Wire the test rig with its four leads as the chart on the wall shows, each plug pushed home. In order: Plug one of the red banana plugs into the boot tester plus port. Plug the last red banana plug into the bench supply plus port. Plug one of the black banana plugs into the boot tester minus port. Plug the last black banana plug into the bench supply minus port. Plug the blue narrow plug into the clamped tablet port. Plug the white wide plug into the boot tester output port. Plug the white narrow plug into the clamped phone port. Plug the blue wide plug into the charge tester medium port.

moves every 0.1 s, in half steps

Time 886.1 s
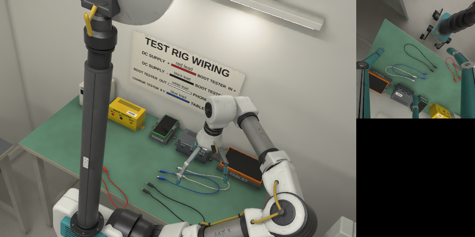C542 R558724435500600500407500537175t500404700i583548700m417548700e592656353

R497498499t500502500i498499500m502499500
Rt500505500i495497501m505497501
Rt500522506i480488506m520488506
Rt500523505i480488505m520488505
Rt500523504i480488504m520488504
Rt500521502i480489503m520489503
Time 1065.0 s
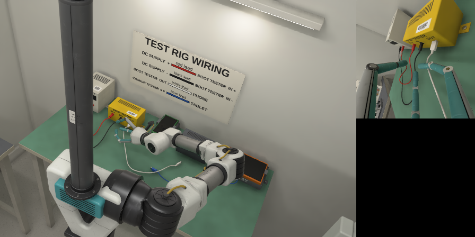C542 R475787535437546563528589463026t500469700i511507699m488507699e582715438

R461478483489482443500e474460534
R477472484491486442500e477460531
R492466488493488442500e478462528
R506460493496492444500e477466526
R514458496499496450500e478472524
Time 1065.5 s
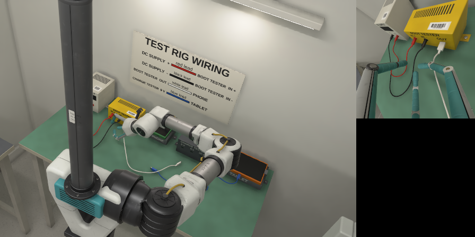C542 R473783533454569555562570464026t500469700i511507699m488507699e577709444

R517458499499500456500e483480517
R518460500501502464500e484484514
R516468501500502471500e489490510
R511476499500502480500
R506486499
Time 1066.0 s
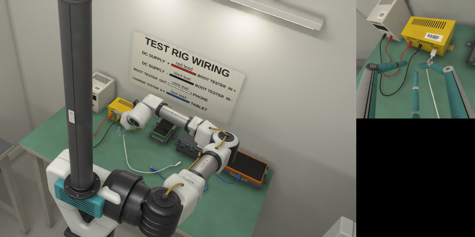C542 R477778533470577555575556463026t500469700i511507699m488507699e574705447

R502492499
R500496500501500497500
hold
R497498499
hold
R498498496
R511498490498502496500
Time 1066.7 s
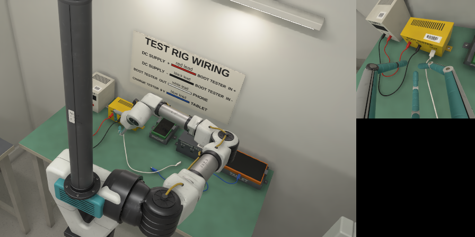C542 R478777533471578556576554464026t500469700i511507699m488507699e574705447

R530500479497506493500
R555502466491510486500
R577504453489512481500
R596504442486516475500
R614506432484518470500
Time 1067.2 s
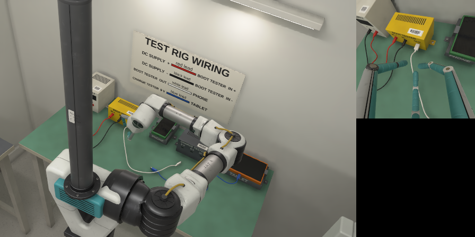C542 R492778525483583553578544455026t500469700i511507699m488507699e579701444

R624506425483522468500e545460468
R629508422482522466500e539456471
R632508423481522465500
R632508423479522465500
R632510423479522465500
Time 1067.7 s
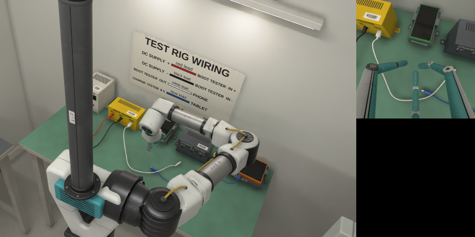C542 R519781510509590543577521440026t500469700i511507699m488507699e587694438

R630514424480522467500
R617526430484520470500
R600536440487516477500
R578540455490512483500
R558536464492508488500
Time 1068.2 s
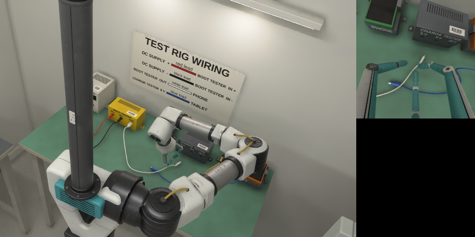C542 R541787497528590533572503431026t500469700i511507699m488507699e593692431

R536524479
hold
hold
hold
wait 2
Ri494496500m506496500
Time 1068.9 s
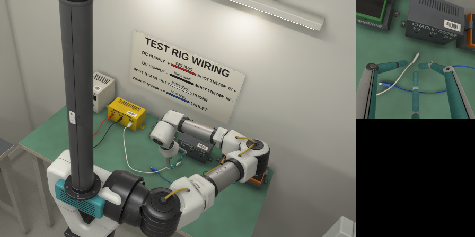C542 R545789495530590531571500430026t500469700i511507699m488507699e595694430

hold
Rm505497500
hold
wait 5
R504506503501502497500
R511516508501504497500e500504500
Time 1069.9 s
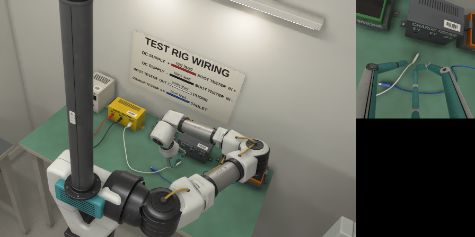C542 R546790495531590531571500429017t500469700i506503699m494503700e595694430

R521530517501506497500e498510501
R526540523500508500500
R527546525500508500500
R523548520
R515542513502504499500
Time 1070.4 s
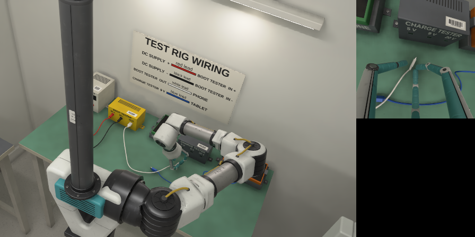C542 R551798500533590529567500426017t500469700i506503699m494503700e594697431

R507534506
R501520502
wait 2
Rm499500501
Rm497500502
Rm496500503
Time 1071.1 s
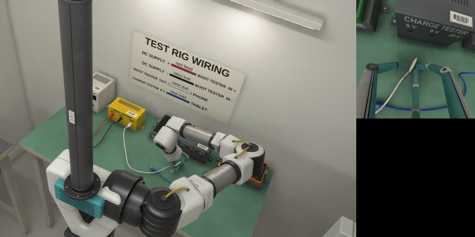C542 R551801500533590530567500426016t500469700i507503700m496503699e593699431

Rt500503500i497499500m501499501
Rt500505500i496498500m502498501
Rt500505500
Rt500505500
Rt500505500m501499500
Rt500505500
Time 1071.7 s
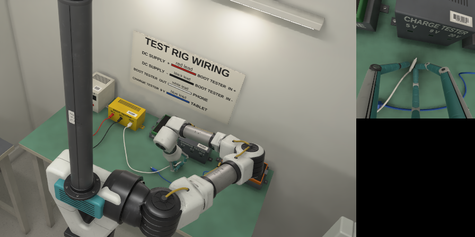C542 R551801500533590530567500426010t500477700i507502701m497502699e593699431

Rt500505500
Rt500505500
Rt500505500
Rt500506500
Rt500506500
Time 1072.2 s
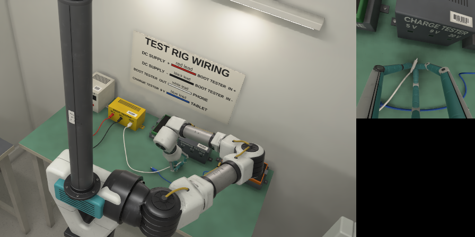C542 R551801500533590530567500426006t500483700i507502701m497503699e593699431

Rt500505498i490496496m505496498
Rt500513495i480490491m516489492
Rt500521491i470484484m526484485
Rt500522491i468483482m528483484
hold
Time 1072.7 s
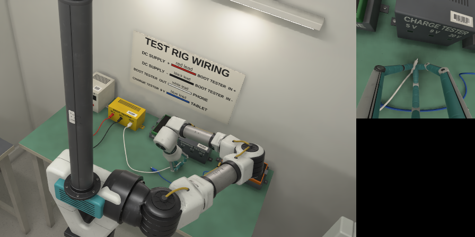C542 R551801500533590530567500426001t500487698i505501700m498502698e593700431

hold
R497478499
R496456500501500502500
R487424506502498504500t500517494i473486486m524486488
R475402512503494507500t500514495i477488488m519488490
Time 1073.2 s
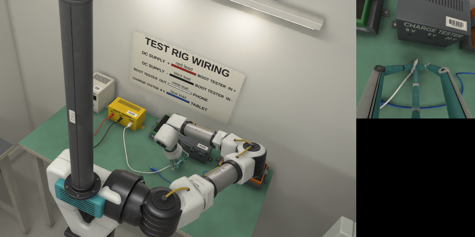C542 R551797500532590530567501426001t500487698i505501700m498502699e594697430

R451388523507488515500
R429384533513482523500e515452484
R404400540520474533500
R385422542523468540500
R367454537526464545500
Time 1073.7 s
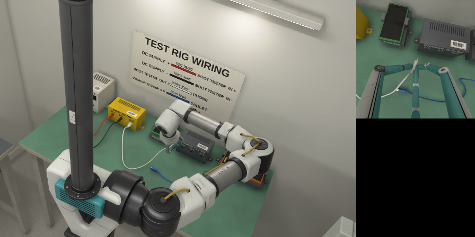C542 R536777507514590541574518436002t500487698i505501700m498502699e597690428

R360482530528462546500t500517494i474486487m523486489
R366502520527466543500t500519493i471485485m525485487e508552485
R378512513524470537500t500521492i469483483m528483485e504554489
R400514509519476531500e499546494
R423516505514482525500
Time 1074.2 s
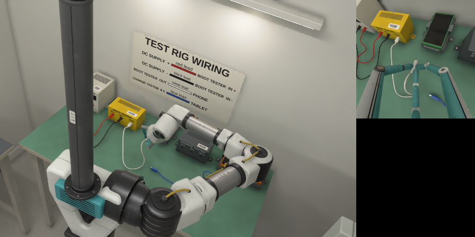C542 R510776513480582554577547457001t500487698i505501700m498502699e597698426

R451510503509488515500
Rt500514495i476488488m519488490
hold
R495498498501498502500
hold
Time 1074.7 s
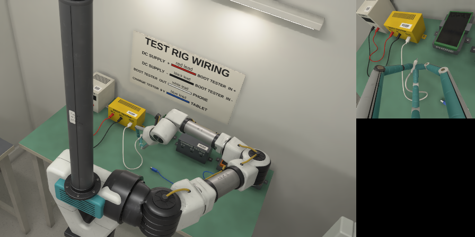C542 R503777514471578556576554464002t500486698i505501700m498502699e597702426

hold
hold
hold
R496502500501500502500
R494506507503502505500
R492514515504504514500e500512496
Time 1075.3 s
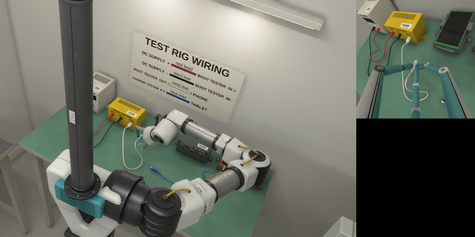C542 R503778514470577556575556464002t500486698i505501700m498502699e597702426

R489520525507506521500e503516492
R490528531511506528500e507522486
R495532536514506535500e510534478
R502534537518508543500e512546468
R509536533518508549500e515556457
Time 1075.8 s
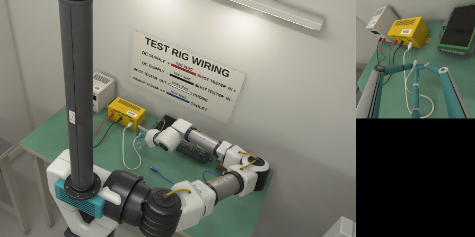C542 R501783521458565563559573466002t500486698i505501700m498502699e598707423

R517534527522510552500t500516494m521488489e516558453
R526532519522508552500t500518493i472486485m524486487e515558451
R533528509524508551500t500520492i470484483m526484485
R540524501523506549500t500521492i468484483m527483485
R543520493522506547500
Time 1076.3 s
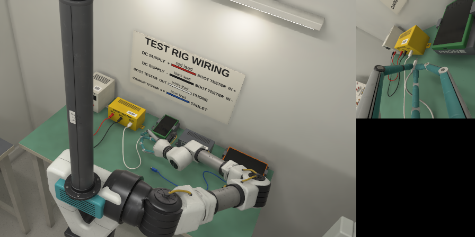C542 R506787525444538573530592475001t500487698i505501700m498502699e600718415

R546516485522504543500t500518494i472486486m523486488
R543514478518504538500t500514495i477488488m519488490
R542512472518502534500
R537508470514502529500
R531506472510502522500
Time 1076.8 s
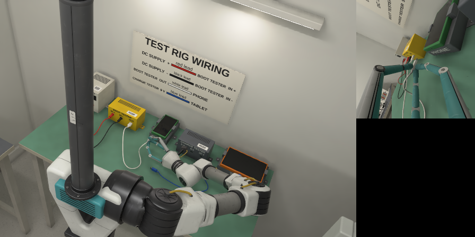C542 R515789521439515578506599485002t500486698i505501700m498502699e602722410

R519504480507500515500e502508490
R510502489506500508500e499502498
R504500494
hold
hold
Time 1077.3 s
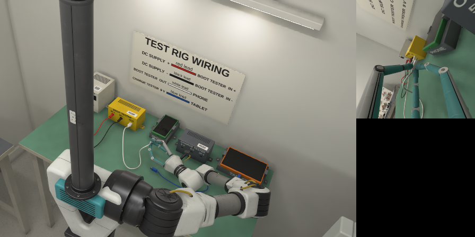C542 R517789520438510578501599488002t500486698i505501700m498502699e602723408

hold
R500504504
R503510512
R507518519497500499500
R508522527
R513524532
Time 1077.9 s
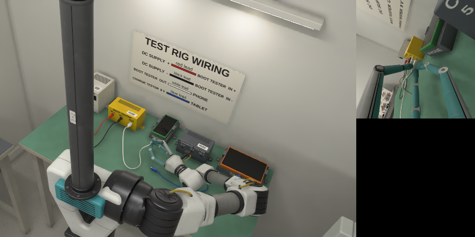C542 R518791522438510578501599488002t500486698i505501700m498502699e600724411

R513522533
R512516530
R509506524
R506500517
hold
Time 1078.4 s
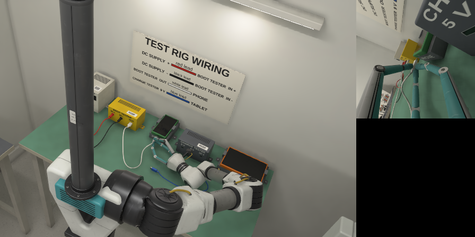C542 R521795528438511578501599487002t500486698i505501700m498502699e597724415

hold
hold
hold
R498498501
R499498503
R501500506
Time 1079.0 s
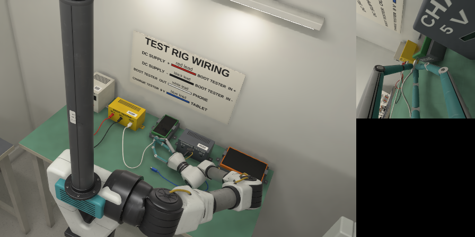C542 R521795529438511578501599487002t500486698i505501700m498502699e597724416

R501498506
R502498508
R503498507
hold
Rt500517494i474487487m522487488
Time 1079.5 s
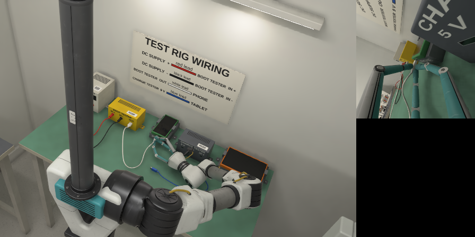C542 R522795530438511578501599487002t500487698i505501700m498502699e597724417

Rt500519493i471485485m525485486
Rt500521492i469484483m528483484
hold
hold
R501498506t500526490i463480478m533480480
R503496507t500527489i462480477m535479479
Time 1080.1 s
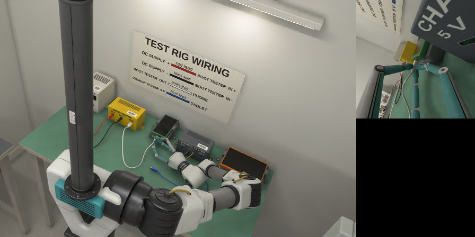C542 R522795530438511578501599487001t500487698i505501700m498502699e596724417

R504496509m535479478
R505496511
Ri462479476
hold
hold
R500496504
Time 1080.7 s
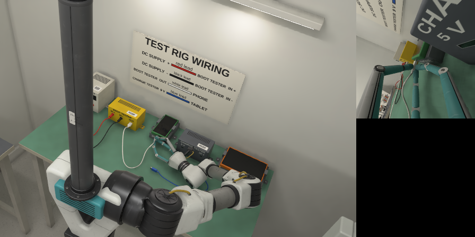C542 R522795530438511577501599487000t500488698i504501700m498502699e596724417

R497496499
R498498496
hold
hold
hold
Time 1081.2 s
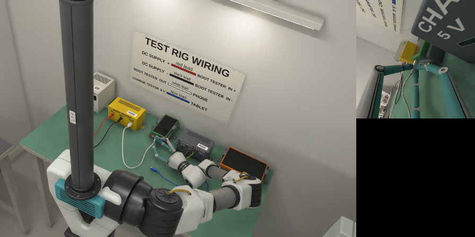C542 R522795530438511578501599487000t500488698i505501700m498502698e597724417

R501498502
R503498505t500523491i465481480m531481482
R503498507t500519493i470484483m526484485
R502498510t500522492i466482481m530482483
R502496510t500525490i463480478m533480480
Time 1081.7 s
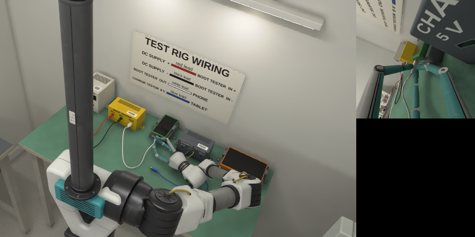C542 R522795530438511578501599487001t500487698i504501700m498502699e597724417

Rt500527489i462479476m535479478
hold
hold
R502496508499502498500
R500492509497502493500
R497492508494502492500
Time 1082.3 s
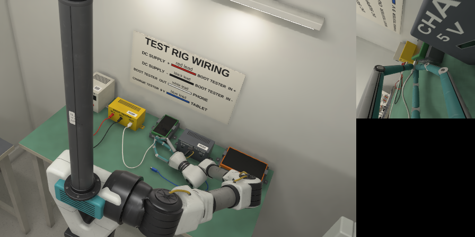C542 R522795530438512578502599487000t500488697i504501700m498502699e597723417

R495492509494502492500
hold
R497496508499502498500
R499500507502502504500
R499502507503502507500
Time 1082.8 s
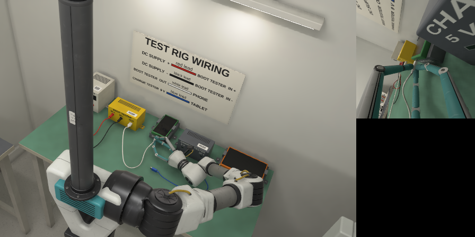C542 R522795530439515578505599485000t500488697i504502700m498502699e597722417

R499502507505500511500
R501502506508500512500
R503502505508500512500
R504502505505502511500
R503498505
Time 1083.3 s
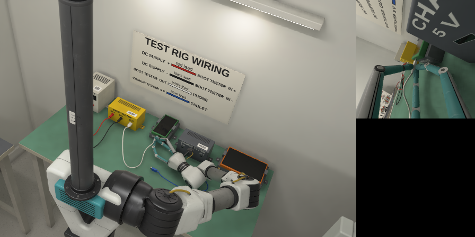C542 R522795530438507578498599489000t500488697i504501700m498502699e595726417

R503496505501502502500
R503492505498500496500
R501490506496500491500
R501490506494500487500
R498490505494502487500
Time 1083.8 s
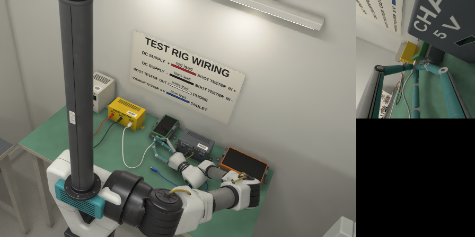C542 R522795530438510578500599488000t500488697i504502700m498503699e596725417

hold
R501496506499502498500
R501498506502500504500
hold
hold
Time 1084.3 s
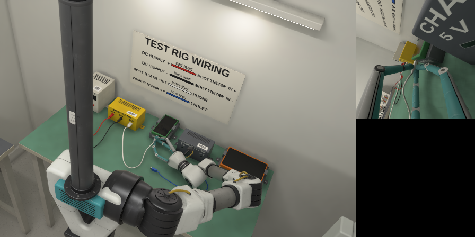C542 R522795530438511578501599487000t500488697i504502700m498502699e597724417

R501498506
hold
hold
R501496506t500528488i460478474m537477476
R500494509497502495500t500529488i458477473m539476475
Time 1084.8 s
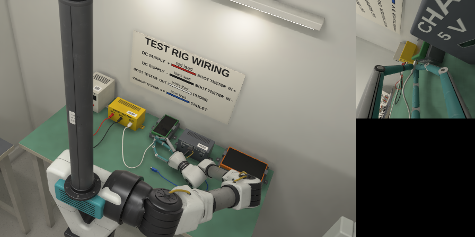C542 R522795530438511578501599487000t500488697i504502700m498502699e596724417

R501490511496502491500t500530487i458477472m539476474
R501490511495502489500
R501492513496502491500
R499494512i458476472
R499498512500500500500
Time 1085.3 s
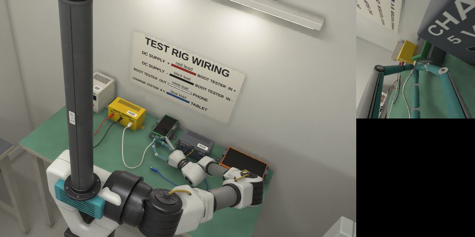C542 R521794530439516578506599484000t500489697i504502700m498503699e597721417

R501500511503500507500
R502502510506500513500
R502502510507502515500
R503502507507502515500
R503502507506502513500
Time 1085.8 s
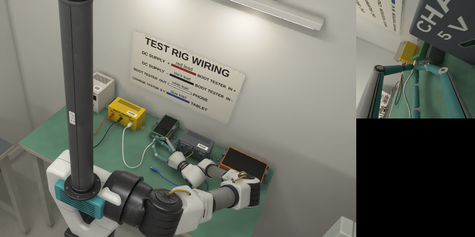C542 R521795530438510578500599487000t500489697i504502700m498503699e596725418

R504500509505502511500
R504496509503502505500
R503494507500502500500
R504490509497502493500
R502488510494500487500
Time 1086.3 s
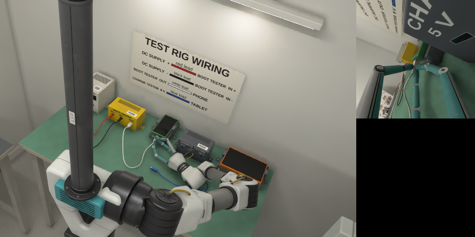C542 R522795530438507578497599489000t500489697i504502700m498503699e595727417

R502488510493500485500
R501488511493500485500
R501492511497502493500t500529488
R501496511501502502500
R502498510
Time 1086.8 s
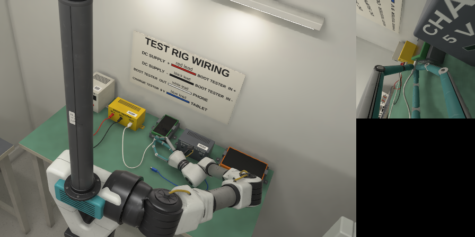C542 R522795530438513578503599486000t500489697i504502700m498503699e597723418

hold
hold
hold
hold
R502496510499502498500
R502494510497502495500
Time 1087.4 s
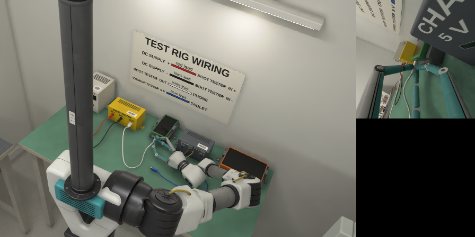C542 R522795530438511578501599487000t500489697i504502700m498503699e596724418

hold
R504494514
R507494515
hold
R507494515
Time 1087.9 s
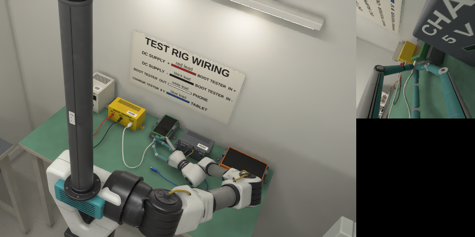C542 R522795531438514578504599486000t500489697i504502700m498503699e597723418

hold
hold
R507494515
R509494515
R510492517
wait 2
